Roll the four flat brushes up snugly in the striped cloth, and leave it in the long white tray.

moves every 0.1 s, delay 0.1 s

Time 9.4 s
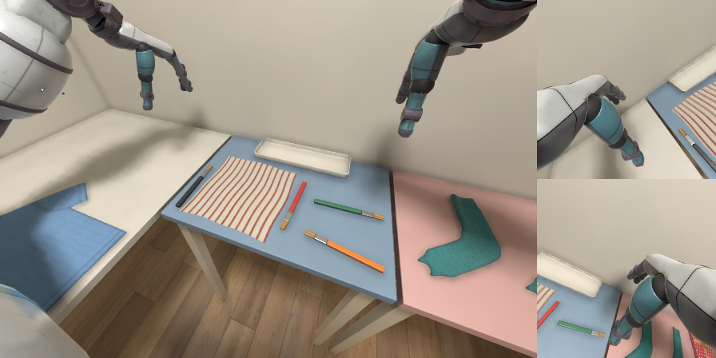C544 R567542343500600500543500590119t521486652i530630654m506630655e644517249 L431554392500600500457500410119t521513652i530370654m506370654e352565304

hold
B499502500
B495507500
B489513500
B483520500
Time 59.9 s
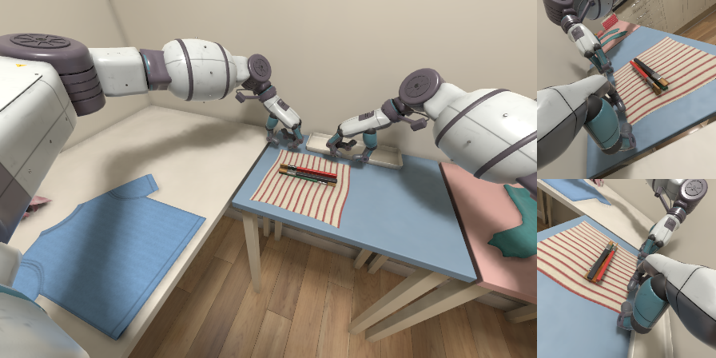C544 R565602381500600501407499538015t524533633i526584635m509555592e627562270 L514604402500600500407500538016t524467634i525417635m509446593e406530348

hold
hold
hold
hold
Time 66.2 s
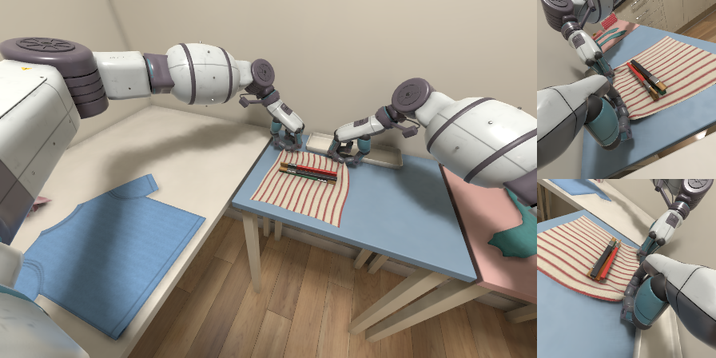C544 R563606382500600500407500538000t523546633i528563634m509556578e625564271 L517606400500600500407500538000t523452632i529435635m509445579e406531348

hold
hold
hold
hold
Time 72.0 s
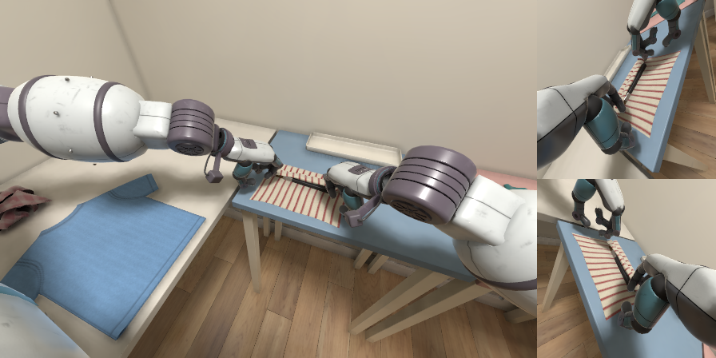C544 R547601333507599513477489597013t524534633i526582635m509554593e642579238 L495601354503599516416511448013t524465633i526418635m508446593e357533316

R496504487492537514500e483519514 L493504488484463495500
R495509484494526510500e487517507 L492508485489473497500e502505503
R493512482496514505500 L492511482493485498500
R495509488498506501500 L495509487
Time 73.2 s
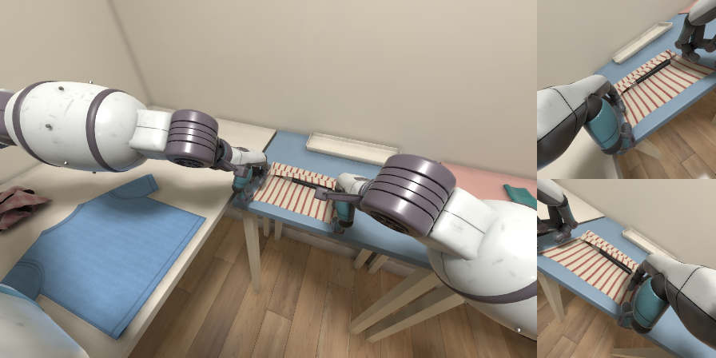C544 R544602327492600503525499597016t524532633i525584635m509554593e635589243 L492602348508600497450502414016t524468633i525416635m508446593e359534318

R500490545494499502500t500494500e487488531 L534489532495500503500t500506500
R499495551493500502500e483488535 L539496534494501503500t500503500e545489536
R498497550494500502500e482489533 L539498533495501503500e545491533
R497500544495499502500 L534500528496500503500e542495528
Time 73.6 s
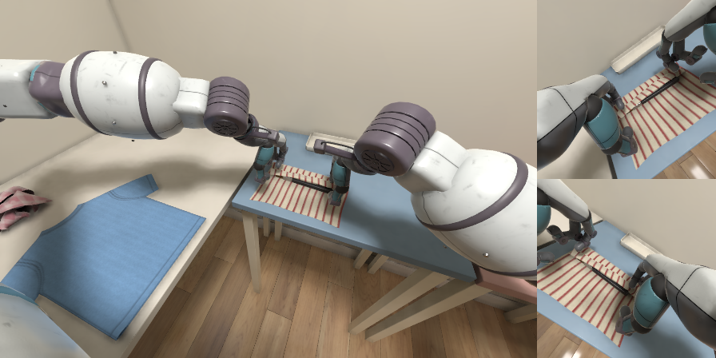C544 R544598345490599495524508597027t524525633i525592635m509554593e630584255 L506598360504599489449493414027t524475633i525408635m508446593e372529330

R498503536496499501500 L528503522496500502500
R499511521e490501509 L516512513498500501500
R498515507 L506516504
R496514492 L497513492e498507499
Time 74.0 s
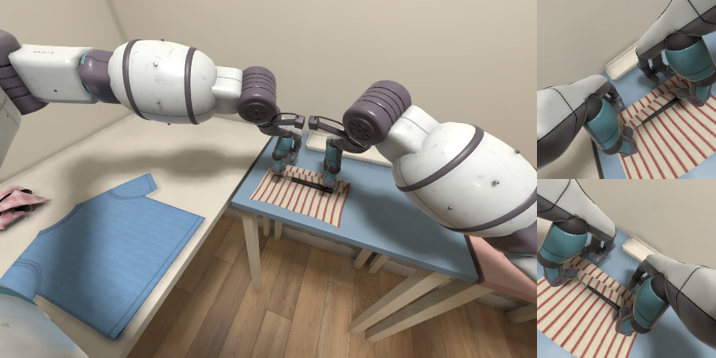C544 R543600357489599489523514596027t524525633i525592635m509554593e623582264 L515600368500599484449487415028t524475633i525408635m508446593e386527338

R495507485 L494507485e491507496
R494501484 L493502484e491504495
R493501484 L493501485500500500500e491501495
R493503484 L493502484e493502496
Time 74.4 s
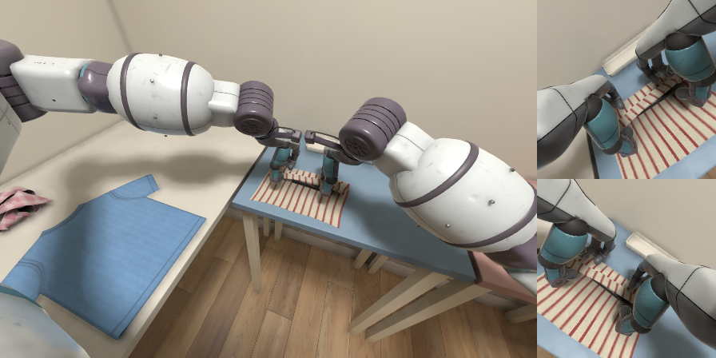C544 R541603352489599490523512597027t524525633i525592635m509554593e624585262 L513604363501599485449488415028t524475633i525408635m508446593e385529338

R494502485 L493501484
R494502484 L493502484
R494498485 L494499485
R493501484e501500495 L492500484
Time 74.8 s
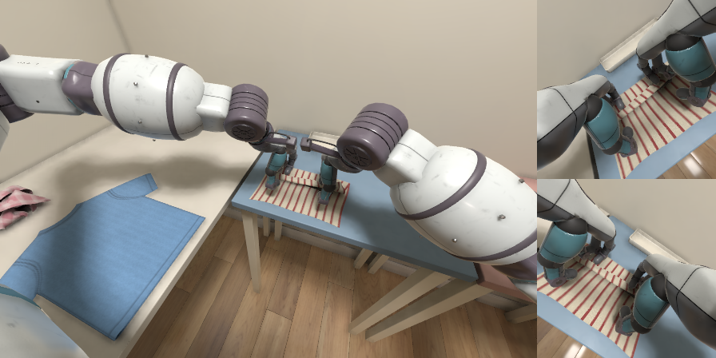C544 R538603345489599490523512597027t524525633i525592635m509554593e625586260 L510603356501599485449488415028t524475633i525408635m508446593e381528336

R495501484e502500494 L490499485t500498500i500502500e489502493
R501496481e507498491 L484495487t500495500i500505500
R508493477500500500500t500502500i500498500 L477492489500500500500i501508500
R515492472506501498500t500505500i500495500 L468492492506499497500t500496500i500505500
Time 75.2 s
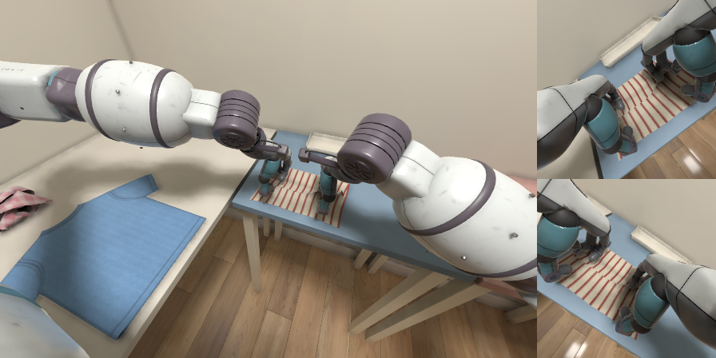C544 R538603338489599490523512597027t524525633i525592635m509554593e626587257 L505603351501599485449488415023t524472633i525411635m508446593e377530333

R518499468511501497500i501492500 L463499491510499494500i501505500
R511507469510501498500t500504500i500495500 L468508487509499494500t500498500i500503500
R503511475505500499500i500495500 L479512486505500497500t500498500
R500510487501500499500t500502500i500497500 L491510491t500497500
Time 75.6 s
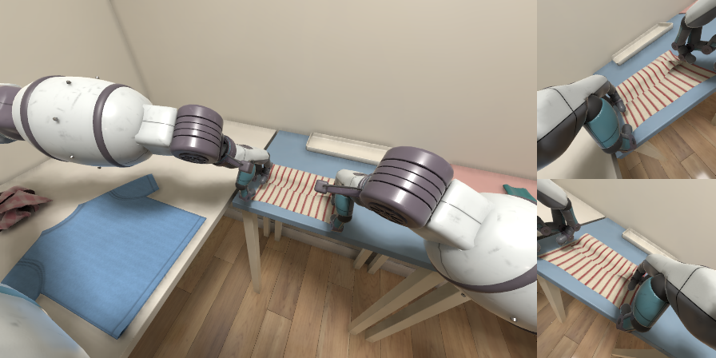C544 R543603327491600503525499597019t524530633i525585635m509554593e635589245 L493603347508600497450501413017t524469633i526417635m508446593e361533320

Rt500502500 Lt500501500i500501500
Rt500503500 Lt501497499i501505499m501500498
R499500500t500499500i500499500 Lt500498500i500501500m501500500
Rt500502499i500496499m500500498 Lt500498499i500502499m500500499
